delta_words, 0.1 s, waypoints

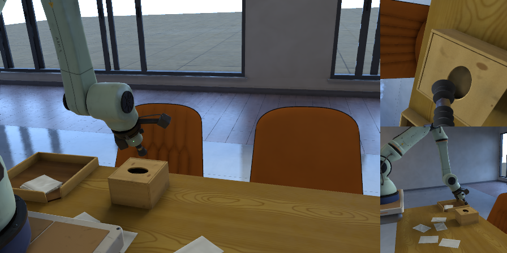R -140 376 819, 19 85 49, 25 44 -86, 40. Camera 506, -2 35 94, 100 5 0

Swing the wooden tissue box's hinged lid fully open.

R left 14 down 16 cw 1 tipleft 1
